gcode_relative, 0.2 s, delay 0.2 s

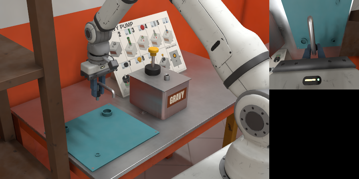R 678 18 903, 8 1 -100, -9 100 0, 20. Base. Camera -231 581 1480, 69 -55 -47, -62 -78 1

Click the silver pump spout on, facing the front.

G91 G1 X-10.4 Y-45.9 Z13.0 A-0.3 B0.9 C0.0 S13.0
